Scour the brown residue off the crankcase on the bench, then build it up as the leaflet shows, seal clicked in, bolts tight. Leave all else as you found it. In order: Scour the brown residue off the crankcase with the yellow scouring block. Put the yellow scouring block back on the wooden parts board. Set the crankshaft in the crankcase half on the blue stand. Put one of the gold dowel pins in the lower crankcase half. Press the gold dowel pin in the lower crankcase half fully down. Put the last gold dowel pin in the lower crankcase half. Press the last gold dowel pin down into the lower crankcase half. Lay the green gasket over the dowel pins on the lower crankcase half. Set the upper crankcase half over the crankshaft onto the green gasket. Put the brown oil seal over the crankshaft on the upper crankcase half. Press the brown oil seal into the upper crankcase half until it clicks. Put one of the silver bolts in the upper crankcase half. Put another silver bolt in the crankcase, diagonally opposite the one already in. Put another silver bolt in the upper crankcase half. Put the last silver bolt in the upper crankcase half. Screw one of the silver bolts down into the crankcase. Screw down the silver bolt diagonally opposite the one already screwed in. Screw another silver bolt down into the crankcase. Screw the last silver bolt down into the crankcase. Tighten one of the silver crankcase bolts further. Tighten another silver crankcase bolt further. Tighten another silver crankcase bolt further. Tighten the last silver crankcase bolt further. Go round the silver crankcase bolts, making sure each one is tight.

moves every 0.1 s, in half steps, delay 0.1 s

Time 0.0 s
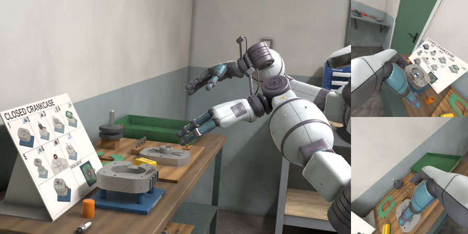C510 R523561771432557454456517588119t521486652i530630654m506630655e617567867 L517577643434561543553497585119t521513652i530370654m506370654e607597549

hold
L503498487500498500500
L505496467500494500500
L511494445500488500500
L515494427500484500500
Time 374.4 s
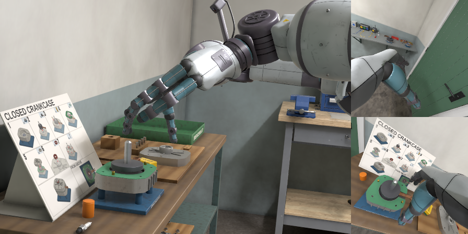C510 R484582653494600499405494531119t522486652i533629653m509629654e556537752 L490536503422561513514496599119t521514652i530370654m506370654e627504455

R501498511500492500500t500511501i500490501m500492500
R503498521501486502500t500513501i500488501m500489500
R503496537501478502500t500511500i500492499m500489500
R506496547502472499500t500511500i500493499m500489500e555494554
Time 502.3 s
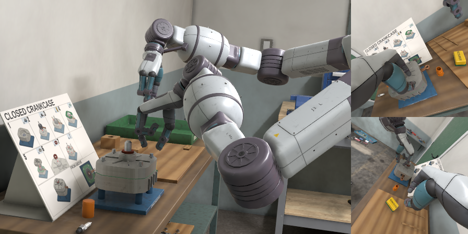C510 R480569714500600500471500404010t521537654i524581655m508554593e590537764 L486588647493600505599508487012t522465653i523419655m509446593e543576535

L507448487503496501500t500510500i499490500
L507434480504494503500t500511500i499489500e485476494
L505420468504492503500t500511500i499489500e482468485
L502414451506490503500t500499500i500502500e488468475
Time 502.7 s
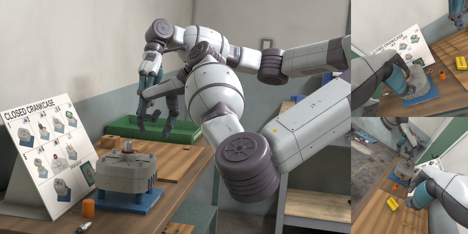C510 R480569714500600500471500404010t521537654i524581655m508554593e590537765 L487576645491599507599510490029t521476653i522407655m509446593e541573535

L496426436509484504500t500499500i500502500e500480463
L494442428513476507500t500501500i500499500e511490455
L489456415517470509500t500507500i499492500e523496442
L487458402517470511500t500510500i499490500
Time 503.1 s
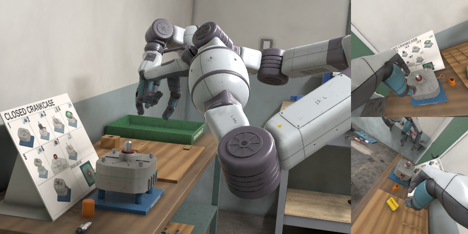C510 R480569714500600500471500404010t521537654i524581655m508554593e590537765 L486562632486598514599514504032t521478653i522406655m509446593e540569528

L485460391517470509500t500511500i500489500
L484458390517470509500t500512500i500489500
L484460392517468509500t500512500i500489500e538490428
L485462394515468510500t500512500i500489500e538486428
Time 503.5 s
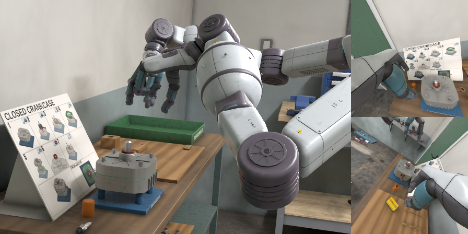C510 R480569714499600500471500404010t521537654i524581655m508554593e590537765 L483553610475594522595519527052t521491653i521392655m509446593e548568513

L486460393516470512500t500509500i500492499
L488460392517470509500
L493460392517470509500
L497460392515470510500i500499500e547484437
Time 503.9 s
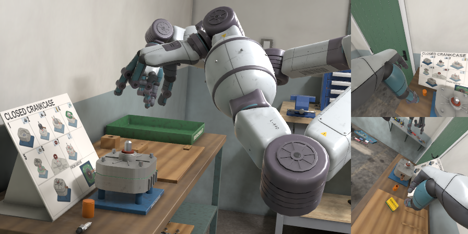C510 R480569714500600500471500404010t521537654i524581655m508554593e590537765 L480545589464589527585520549067t521502653i521383654m509446593e557566499

L501462392515470510500e550480438
L504460392517468511500e550482442
L508460395517468511500e550484447
L512460395517468511500
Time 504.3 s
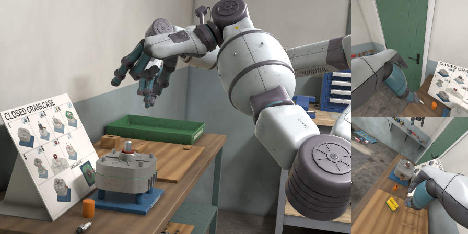C510 R480569714499600500471500404010t521537654i524581655m508554593e590537765 L479537569453584528573519565068t521502653i521382654m509446593e567563487

L515458395517468509500
L517460395517468509500
L520462395517468509500e550492463
L521462394517468509500
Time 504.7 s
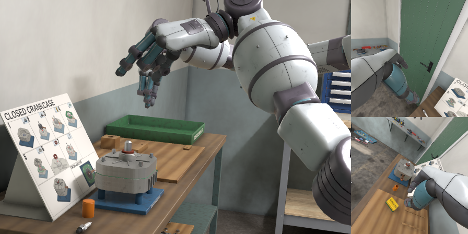C510 R480569714499600500471500404010t521537654i524581655m508554593e590537765 L482527545440575526553514583068t521502653i521382655m509446593e577561478

L521460394515470510500
L520460395515470510500
L519462398517468509500
L519464402517470509500e521512497
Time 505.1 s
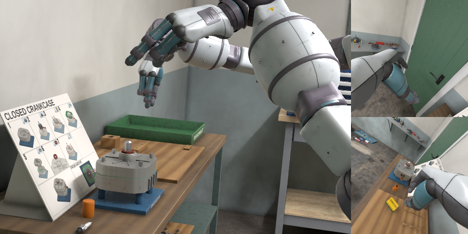C510 R480569714499600500471500404010t521537654i524581655m508554593e590537765 L486519524430568522534506594068t521502653i521382655m509446593e587562473

L514468414514474508500
L513474429510478506500
L509480447507482505500
L506488462506486503500
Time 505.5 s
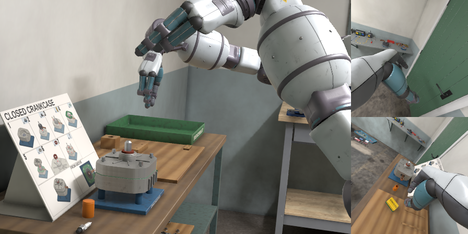C510 R480569714500600500471500404010t521537654i524581655m508554593e590537765 L489512507423562516518498598068t521502653i521382655m509446593e590564473

L503496480
L501498493
hold
hold
R500510500e498516497 L498508501e495512507
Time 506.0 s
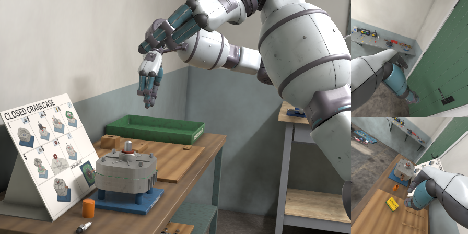C510 R480569714500600500471500404010t521537654i524581655m508554593e590537765 L490511503422561513514496599068t521502653i521382655m509446593e590565473

R500530500499500498500e493552492 L496524500499500498500e475548532
R502556499500500496500e488590491 L492546502498500497500e457588554
R500568500e486608492 L491560505e451604559
R497562502e487606493 L495562503e474586531
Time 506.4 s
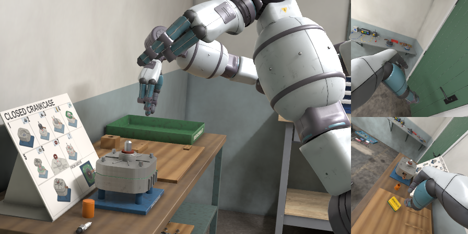C510 R481577714502600500471500404010t521537654i524581655m508554593e589547763 L489518503423562513514496599068t521502653i521382655m509446593e587574479

R498548501e488594495 L502552499e494554497
R503538501e487582498 L507544496e503534477
R503532498e487574498 L507538496e501530477
R500538500e489574497 L503540498e501532481
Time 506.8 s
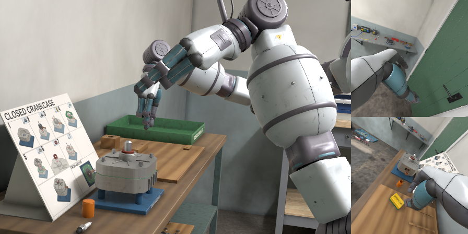C510 R481587714501600500471500404010t521537654i524581655m508554593e586567762 L489529503423562513513497599068t521502653i521382655m509446593e584588481

R498538501500500500500e488572495 L500538500e500534484
R497532502501500502500e489568492 L500536500501500502500e499532487
R498522501e487562493 L503526501e495526487
R500510500501500502500e486548492 L504512500501500502500e490516487
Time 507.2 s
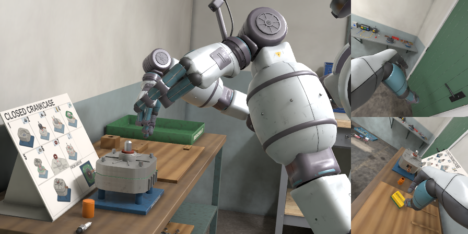C510 R480595715500600500471500404010t521537654i524581655m508554593e584581761 L489536503422561513514496599068t521502653i521382655m509446593e584595477

R500498500e490524494
hold
L500500500
R500504500 L500504500500500500500
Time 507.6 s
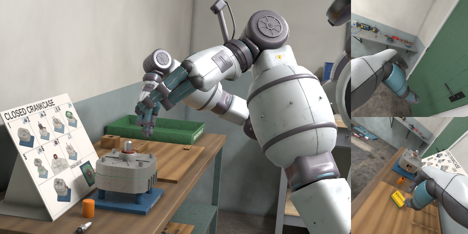C510 R480594715500600500471500404010t521537654i524581655m508554593e582587760 L490537503422561513514496599068t521502653i521382655m509446593e582596475

hold
hold
Rt500495501i499507502
Rt500480503i498524503
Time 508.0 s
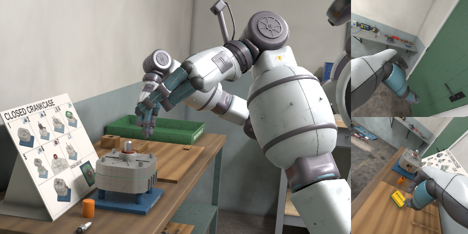C510 R480595715500600500471500404011t521537654i524581655m508554593e582587760 L490537503422561513514496599068t521502653i521382655m509446593e583597476

Rt500462501i498539499 L500500500
Rt501457498i499540495
Rt501468495i500527494
hold
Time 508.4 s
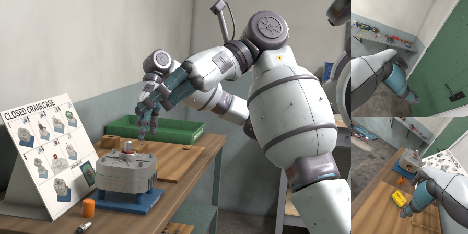C510 R480595715500600500471500404072t521497655i521623654m508554593e582587760 L490537503422561513514496599068t521502653i521382655m509446593e582597476

hold
hold
Rt500499500i500499500
R500500500t500506502i500492503
R500484500t500511502i500488503
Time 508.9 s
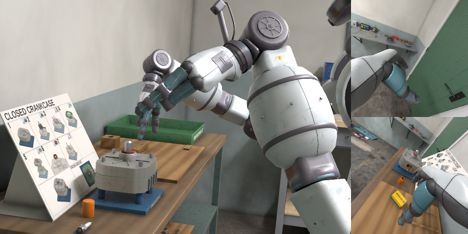C510 R480595715500600500471500404085t522486651i522630652m508554593e582587760 L490537503422561513514496599068t521502653i521382655m509446593e582597476

R501462497t500514501i500485502
R500446479498498501500t500513500i500487500
R500444454500494500500t500511500i500490500
R499460425500492500500t500510500i500491500
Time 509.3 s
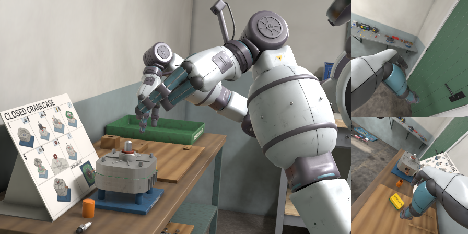C510 R480587712499600500471500404061t522502653i522612655m508554593e580585760 L490537503422561513514496599068t521502653i521382655m509446593e582597476

R498480402500488500500t500509499i500490496
R499498391499486498500t500510492i500490490
R498500389500486500500t502512484i502491485
R498500389500488500500t502510482i503491484
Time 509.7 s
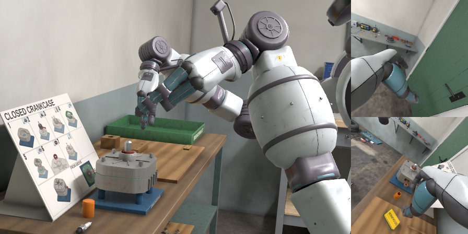C510 R480583692500600500480500402040t522516649i522599648m508554593e572585753 L490537503422561513513496599068t521502653i521382655m509446593e583597475

R500500388500488500500i503491490
R500500388497486499500t501505494i502491495
R498500389497486499500t500508498i501490499
R498500389498486501500t500510499i500495500
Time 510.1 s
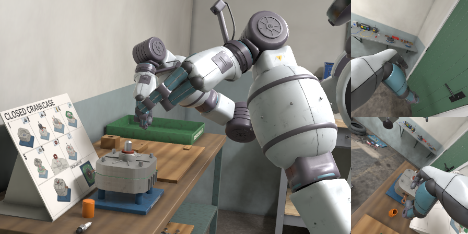C510 R480583670500600500489500401025t524525634i525587635m508554593e563586743 L490537503422561513513496599068t521502653i521382655m509446593e582597475

R498500389500488500500t500508500i500495500
R500500388500488500500t500506500i500496500
R500500388500488500500t500496500i500499500
R499500395498488501500t500498499i500497499m500500498
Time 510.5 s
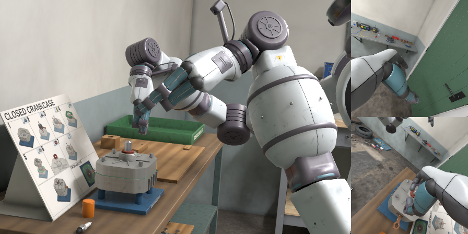C510 R479583647500600500498500400012t524535633i526581635m508554593e554586730 L490537503422561513513496599068t521502653i521382655m509446593e582597475

R498500405498488501500t500498500i500499500m500501500
R498506423498490501500t500503500e475492455
R500514438498490501500t500504500m500500501e483486473
R501526456t500505500e492486498
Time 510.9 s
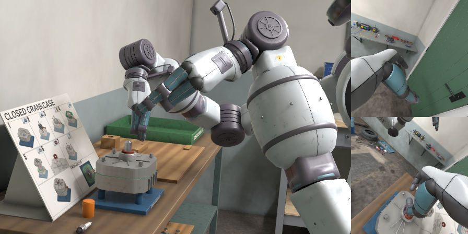C510 R479584629500600500505500400014t524533633i526580635m508555593e547585717 L490537503422561513513496599068t521502653i521382655m509446593e583597475

R500536470t500501499i500498499m500500499e499496503
R499542487500500500500t500499500i500499500m501500500
R500536496t500499500i500500501m501500500
R500524500t500502500i500498500m500500499
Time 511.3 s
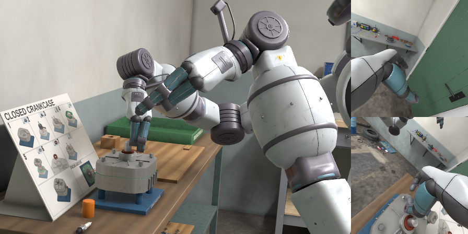C510 R479591624500600500508500400011t524535633i526579635m509554592e546584717 L490537503422561513514496599068t521502653i521382655m509446593e583597476

R500510500t500500501i500501500m499500500
Rt500502500
Ri500501500m500500501
hold
R500502500
R501506502
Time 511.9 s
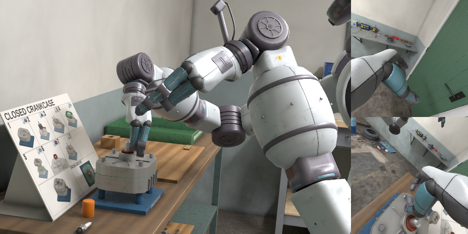C510 R479593623500600500508500400010t524537633i526579635m508554593e547586717 L490537503422561513514496599068t521502653i521382655m509446593e583597476

R502512503
R502512503
R503512501
R503512501
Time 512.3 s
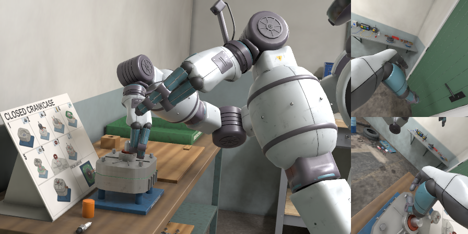C510 R479595624500600500507500400009t524537633i526579635m509554593e548587717 L490537503422561513514496599068t521502653i521382655m509446593e583597476

R501514502
R500512500
R500512500
R500512500
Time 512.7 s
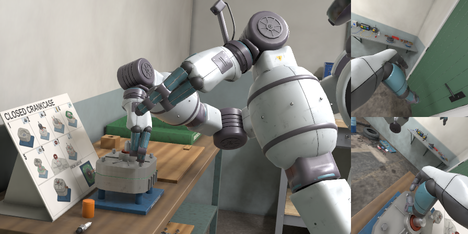C510 R479597624500600500507500400009t524537633i526579635m509554593e548588717 L490537503422561513514496599068t521502653i521382655m509446593e583597476

R500512500
R500512500
R500512500
R500514500
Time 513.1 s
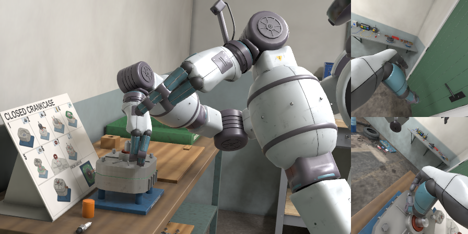C510 R479599624500600500508500400009t524537633i526579635m509554593e549590717 L490537503422561513514496599068t521502653i521382655m509446593e583597476

R500514500
R500498500
hold
hold
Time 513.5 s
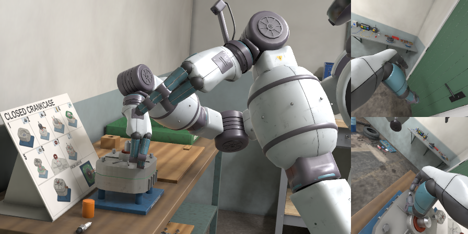C510 R479601624500600500507500400009t524537633i526579635m509554593e549590717 L490537503422561513514496599068t521502653i521382655m509446593e583597476

R500502500
hold
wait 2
R499496498
R498492497
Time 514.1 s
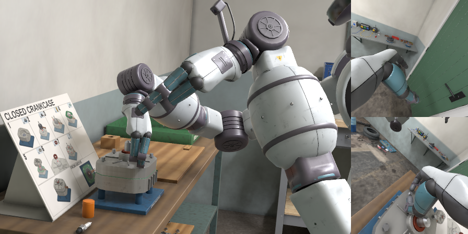C510 R479600624500600500507500400009t524537633i526579635m509554593e549590717 L490537503422561513514496599068t521502653i521382655m509446593e583597476

R499490498
R500492500t500501500i500498500
R500494500t500504500i500495500
R500498500500502500500
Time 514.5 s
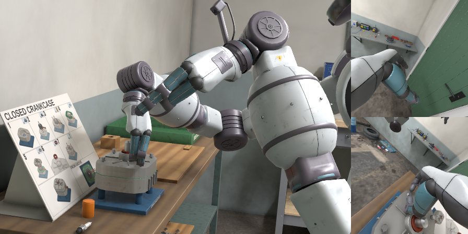C510 R479599623500600500507500400008t524538633i526578635m509554593e549589717 L490537503422561513514496599068t521502653i521382655m509446593e583597476

Rt500504500i501495500
R500500500500502500500t500503500i501495500
R500500500500502500500i501495500
R500500500500510500500t500503500i500495500
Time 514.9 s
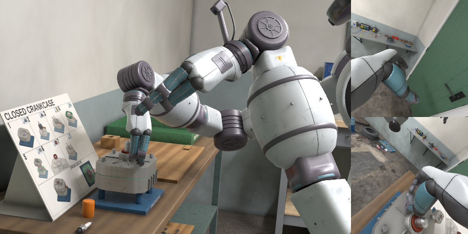C510 R479599623500600500506500400000t524542633i527572635m509554593e549589717 L490537503422561513514496599068t521502653i521382655m509446593e583597476

R501502502500544500500t500503500i500495500
R499500503500580500500t500504500i500501500
R502502503500602500500t501503498i501498498m500500499
R502502503500608500500m500500497
